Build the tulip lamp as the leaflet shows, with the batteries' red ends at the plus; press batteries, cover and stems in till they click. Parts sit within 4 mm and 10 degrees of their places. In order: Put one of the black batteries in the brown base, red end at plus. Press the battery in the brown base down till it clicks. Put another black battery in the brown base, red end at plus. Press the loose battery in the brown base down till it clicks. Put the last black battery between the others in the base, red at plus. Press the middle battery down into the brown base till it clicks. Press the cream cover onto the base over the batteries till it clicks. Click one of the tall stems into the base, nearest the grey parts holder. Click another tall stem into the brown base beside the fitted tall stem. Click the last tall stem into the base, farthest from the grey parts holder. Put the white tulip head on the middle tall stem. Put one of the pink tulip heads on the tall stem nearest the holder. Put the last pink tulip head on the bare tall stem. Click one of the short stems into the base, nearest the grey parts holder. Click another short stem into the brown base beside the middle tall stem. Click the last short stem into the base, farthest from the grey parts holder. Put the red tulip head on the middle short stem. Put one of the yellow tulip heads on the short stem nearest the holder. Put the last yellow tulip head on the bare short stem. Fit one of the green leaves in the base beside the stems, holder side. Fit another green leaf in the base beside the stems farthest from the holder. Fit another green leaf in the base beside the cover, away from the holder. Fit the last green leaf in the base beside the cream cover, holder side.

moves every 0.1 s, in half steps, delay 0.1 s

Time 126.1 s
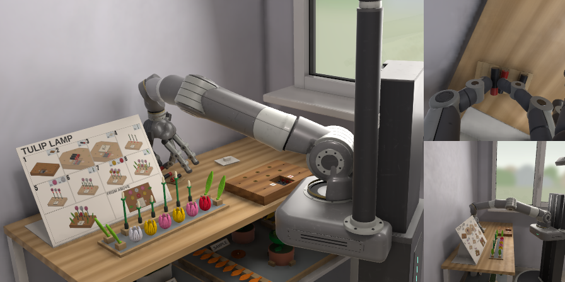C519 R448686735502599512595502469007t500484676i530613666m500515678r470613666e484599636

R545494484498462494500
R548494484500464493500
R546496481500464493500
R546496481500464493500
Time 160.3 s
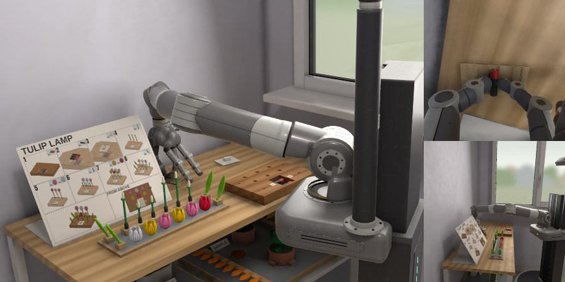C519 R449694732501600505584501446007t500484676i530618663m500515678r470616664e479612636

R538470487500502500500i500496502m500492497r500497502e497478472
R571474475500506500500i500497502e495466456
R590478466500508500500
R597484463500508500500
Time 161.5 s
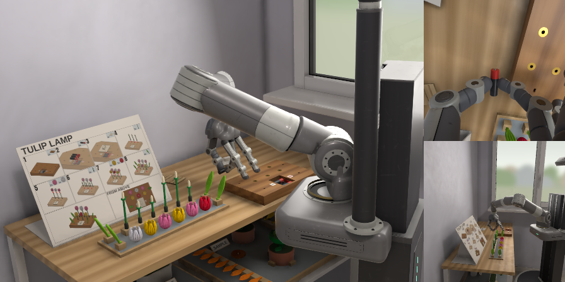C519 R505683712501600505575503434007t500484676i530613666m500515678r470613666e484588615

R603492464498508497500
R602492463499508498500
R603494464499508498500
R600498464499508498500
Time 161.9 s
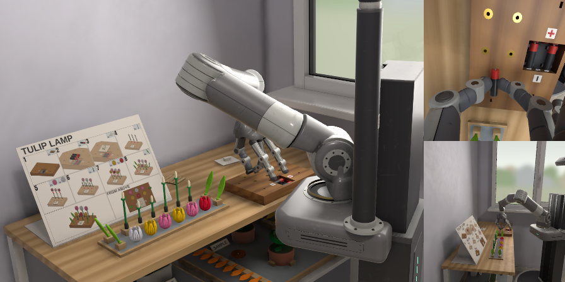C519 R528682705502600505571502430007t500484676i530613666m500515678r470613666e489581616

R586502469499508498500
R567508476499506498500
R536514488
R510516497500502497500
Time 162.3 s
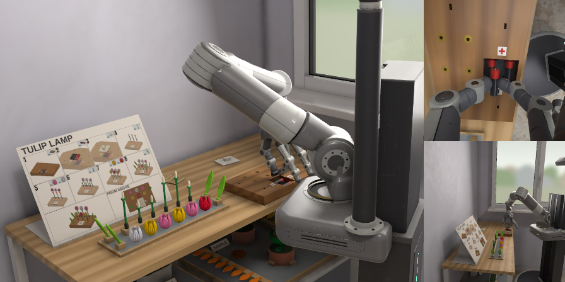C519 R545683698502600505567502426007t500484676i530613666m500515678r470613666e492577620

hold
hold
hold
hold
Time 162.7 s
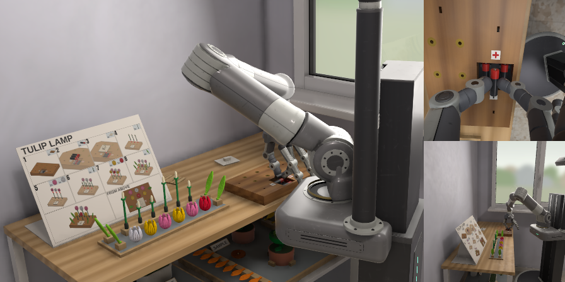C519 R545684698503600505567502426007t500484676i530613666m500515678r470613666e491578620

R498510497511498487500
R496516495518498477500
R495516496514500482500
R500514500
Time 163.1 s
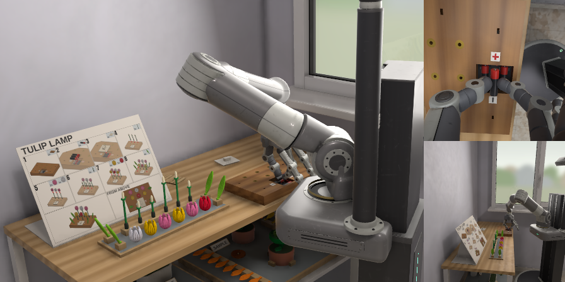C519 R545687698513598513568501426007t500484676i530613666m500515678r470613666e484587611

R503512500
hold
R498502497
R498502497500500503500
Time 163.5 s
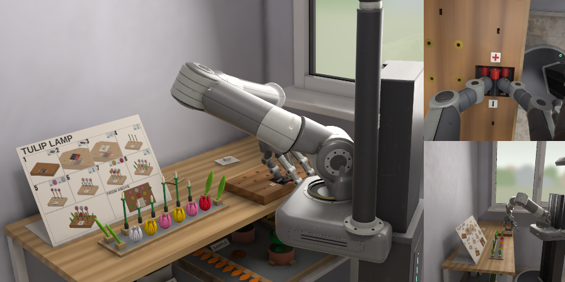C519 R545688698514598514567501426007t500484676i530613666m500515678r470613666e484588610

R499502498493500508500
R502502503487500512500t500503499i500499501m500494498
R502502503490500510500t500501499i500499500m500498499
R501502502t500499500i500500499m500501500
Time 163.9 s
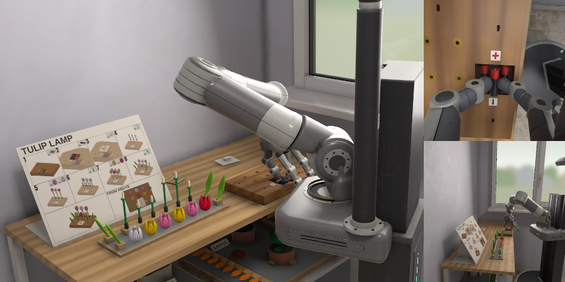C519 R545688698508599508567501426007t500484675i530613666m500515678r470613666e487583617

Rt500497500i500501499m500502500
Rt500497500
hold
Rt500497501m500501500
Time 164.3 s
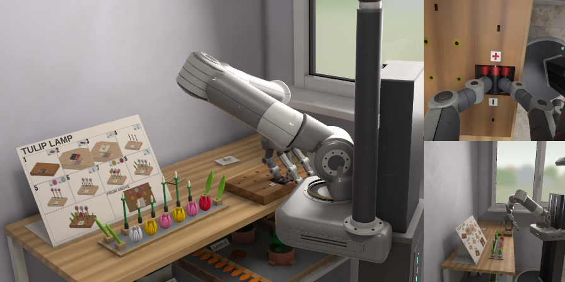C519 R545689698507599508567501426010t500484675i530614665m500517678r470613666e487583617

R500494500t500497501
R500484500t500501501i500511491m500496500r500512491
R502476503495500504500t500504501m500495500
R506476505491496504500m500495500r500510492
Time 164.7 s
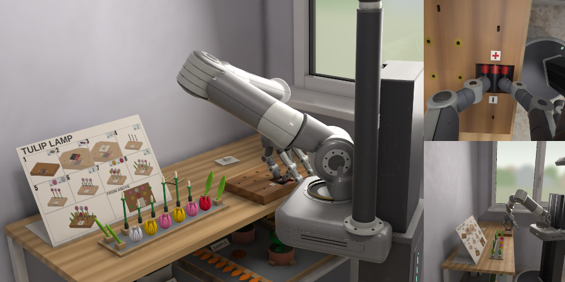C519 R545685698506600507567501426009t500483676i530621660m500515678r470621660e489581617

R505486504492486503500t500505500i500504497m500495500
R501494502496474501500t500506500m500495500
R499498498497466500500t500506500m500495500
R500500500499464498500t500503499i500499501m500497499
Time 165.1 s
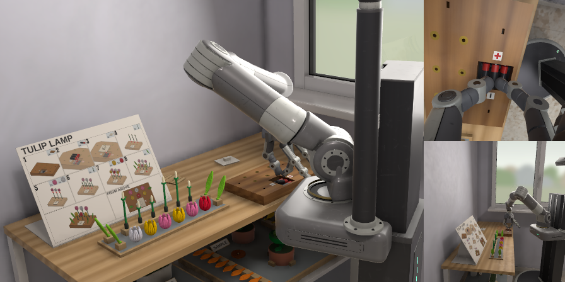C519 R545683698505600503577498436000t500488676i530625656m500510678r470625657e493577620

R500502500499466498500t500506497i500495504m500490496r500498502
R499500498499468498500t500504498i500493506m500494497r500494505
R500500500499468498500i500493506m500494498r500493506
R500500500499468498500i500492506
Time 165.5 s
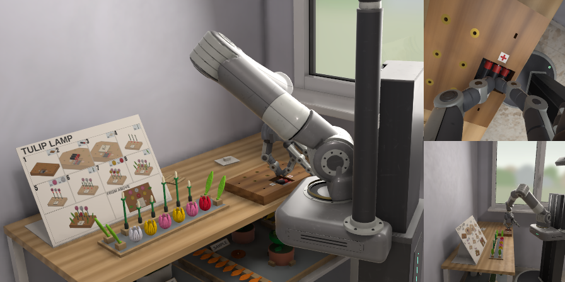C519 R545684698505600504592497462000t500489676i530619662m500509678r470620661e498570619

R500500500499466498500i500493505r500495503
R500500500497464500500r500497502
R500500500497466500500t500503499i500496503m500495498r500497502
R501498502499470498500r500495503
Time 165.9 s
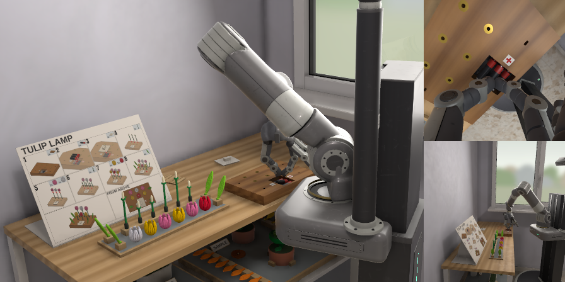C519 R545684699505600503599496488000t500489676i530612666m500509678r470615665e503565620

R500498500499470498500
R500500500500468500500t500502499
R500500500499466498500m500496498
R502500499499464498500
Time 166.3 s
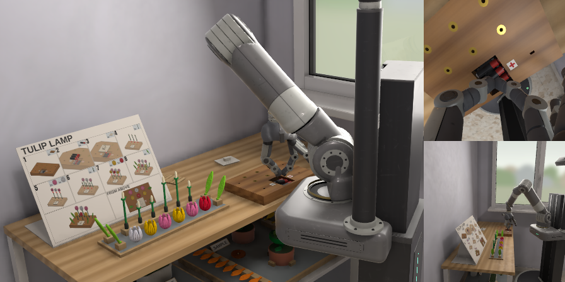C519 R545684699505600504599495514000t500489676i530611668m500509678r470610668e508561620

R499500498499466498500
R500500500497470500500e515488504
R500500500497470500500
R500500500499468498500
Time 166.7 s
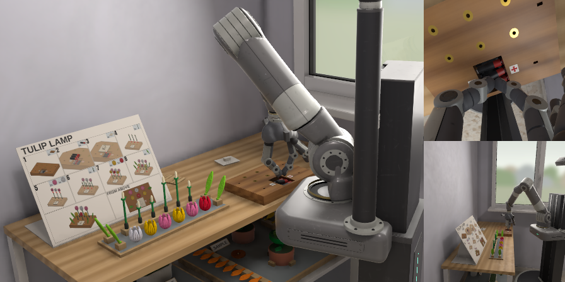C519 R545684698505600503592495538000t500489676i530611668m500509678r470610668e513557621

R500500500499466498500
R500500500499464498500
R500500500499466498500
R500498500499472498500
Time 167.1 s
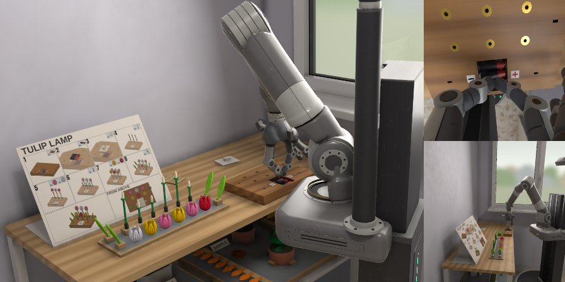C519 R545684699505600504580494559000t500489676i530611668m500509678r470610668e517555621

R500500500500484500500m500497498
R500500500
Rt500502499
hold
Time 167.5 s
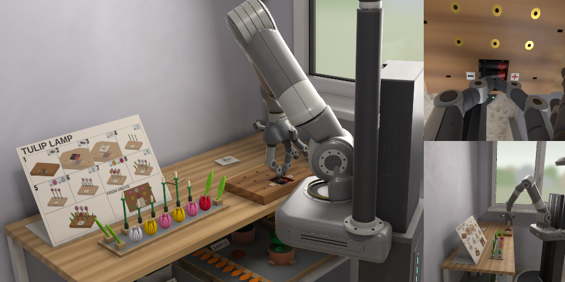C519 R545684698505600504574494567000t500489676i530611668m500509678r470610668e520553622

R500502500t500501499
R500510500
R500518500
R500520500
R500518500
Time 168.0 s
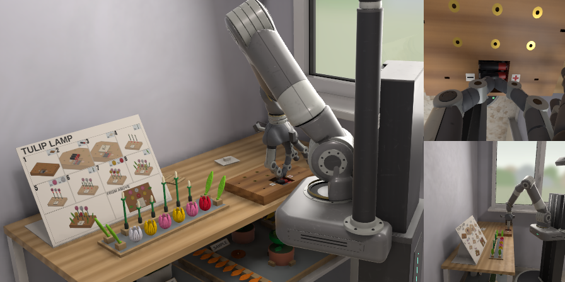C519 R545686698505600504574494567000t500489675i530611668m500509677r470610668e519554624

R500522500t500504498m500491496
R500530500t500507497i500496502m500484493r500496503
R501538502499500498500i500494504m500483492r500494504
R504544502i500492505m500484493r500492505
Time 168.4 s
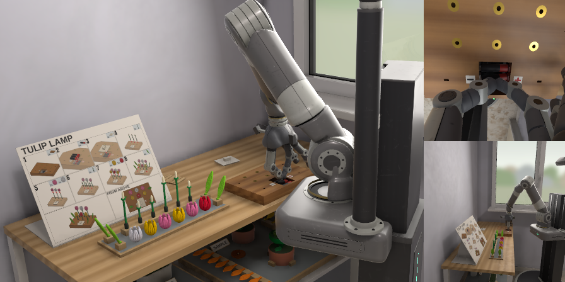C519 R545687698504600504574495567000t500493671i530608669m500510677r470609669e519554625

R505544504t500504499i500492505r500492505
Rt500503500i500494503m500485493r500492504
Ri500496502m500484494r500494503
Rt500503502i500497501m500482495r500496502
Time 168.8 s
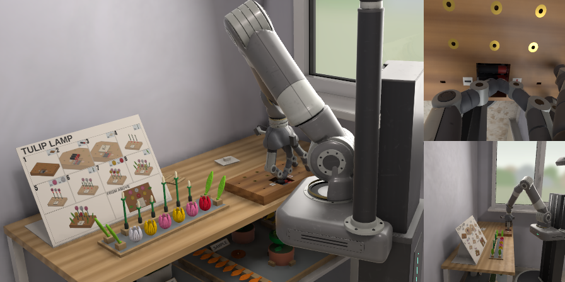C519 R546689699504600504574494567000t500495669i530600674m500511675r470599674e518555627

Ri500496501m500481495r500497501
hold
R493530490t500489507i500527482m500502503r500528481
R490516490t500491506m500499502
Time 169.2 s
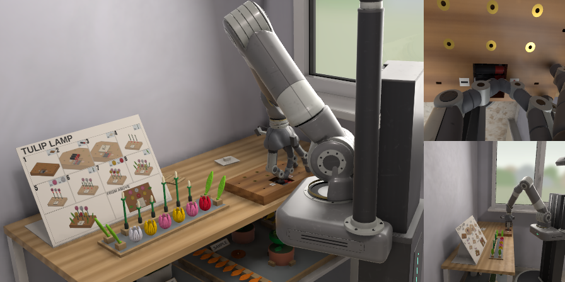C519 R546689700505600505574493567000t500497669i530596675m500513676r470595676e518555626

R490500490t500492506
R494484492
R494470502t500482505m500503499
R477468537498502501500t500476503m500512499
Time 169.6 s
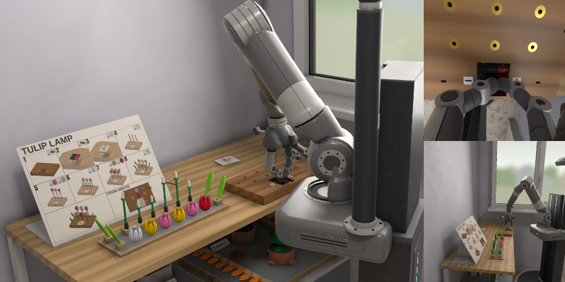C519 R545687699505600504574494567000t500493673i530624658m500514679r470624657e519554624

R457478569497506502500t500479502m500515500
R445490588497508502500t500486500
R443494591500506503500
R443496591500506503500
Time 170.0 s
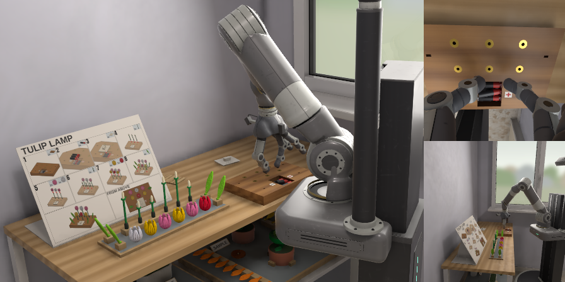C519 R537682711504600502576496564032t500471676i530624657m500527678r470624657e514559630

R443500594500508503500t500499500e468556561
R441502595501508504500e472558563
R442502593501506504500
R442502593501506504500
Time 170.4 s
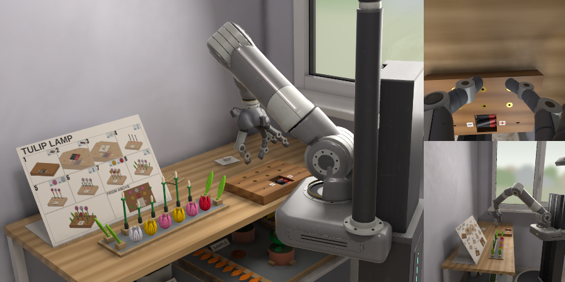C519 R522682735502600500580498559037t500469676i530624657m500529678r470624657e506574647

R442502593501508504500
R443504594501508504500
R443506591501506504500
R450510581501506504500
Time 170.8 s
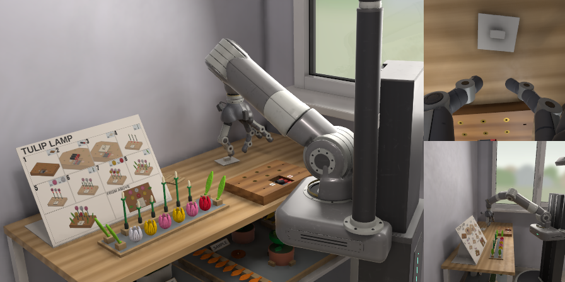C519 R511682753501600499583500555037t500469676i530624657m500529678r470624657e506585659

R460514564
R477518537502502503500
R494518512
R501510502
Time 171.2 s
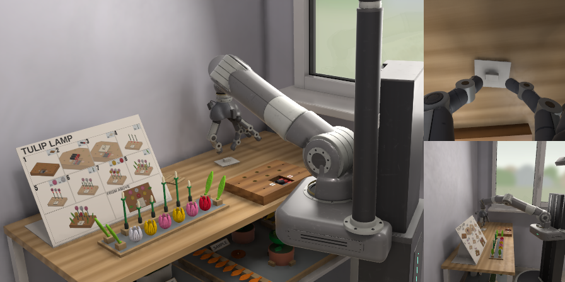C519 R502686766499600498585502553037t500469676i530624657m500529678r470624657e508598671

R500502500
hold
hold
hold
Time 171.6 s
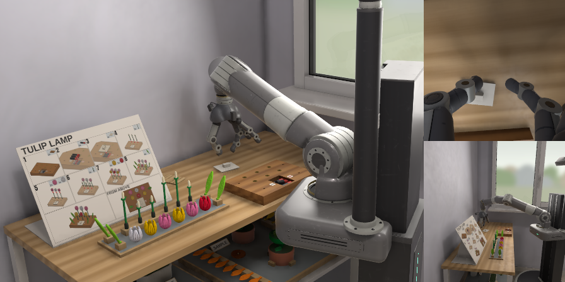C519 R502687766499600499585502553037t500469676i530624657m500529678r470624657e508597670

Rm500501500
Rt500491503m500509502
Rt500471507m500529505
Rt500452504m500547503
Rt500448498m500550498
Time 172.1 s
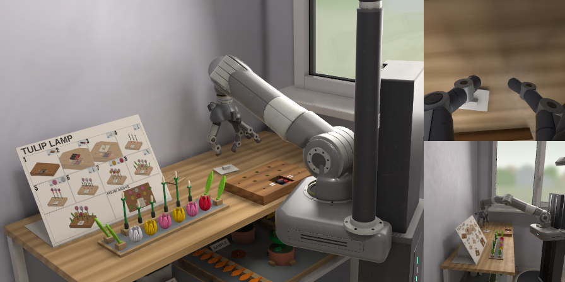C519 R502687766498600499585502553069t500454681i530624657m500546683r470624657e508597670

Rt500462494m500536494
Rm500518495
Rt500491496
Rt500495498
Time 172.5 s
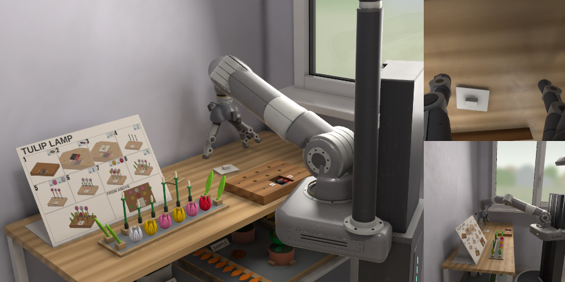C519 R502687767498600499585502553152t500411677i530624657m500589678r470624657e508597670

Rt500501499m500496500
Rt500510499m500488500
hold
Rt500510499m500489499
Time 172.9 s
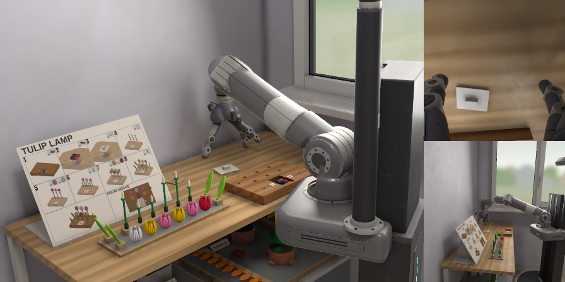C519 R502687767498600499585502553149t500412677i530624657m500584679r470624657e508597670

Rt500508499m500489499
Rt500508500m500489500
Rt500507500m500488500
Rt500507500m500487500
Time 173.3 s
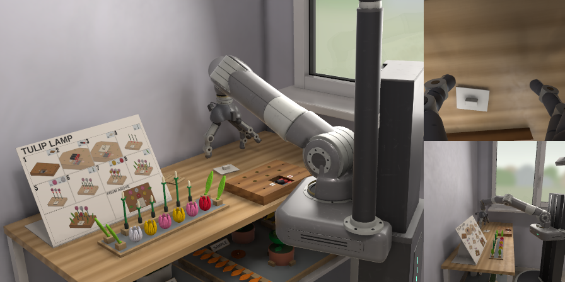C519 R502687767498600499585502553120t500425676i530624657m500568678r470624657e508597670

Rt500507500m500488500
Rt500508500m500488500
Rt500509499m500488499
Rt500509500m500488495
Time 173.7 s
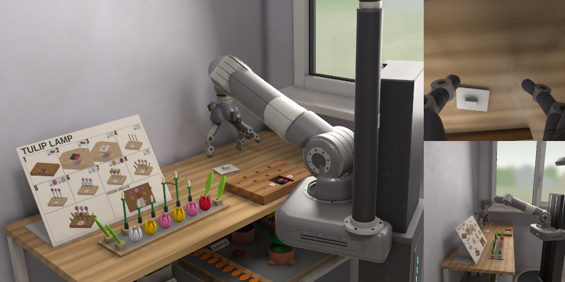C519 R502687767498600499585502553098t500432676i530624657m500553678r470624657e508597670

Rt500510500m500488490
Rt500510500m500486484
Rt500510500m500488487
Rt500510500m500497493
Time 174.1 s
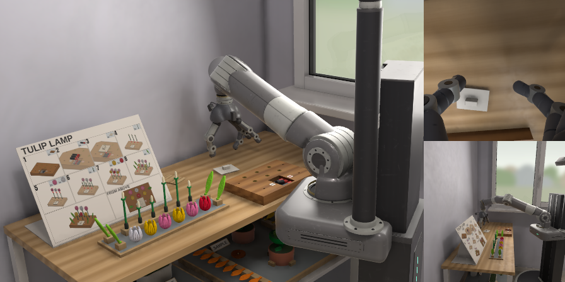C519 R502687767498600499585502553069t500443676i530624657m500536665r470624657e508597670

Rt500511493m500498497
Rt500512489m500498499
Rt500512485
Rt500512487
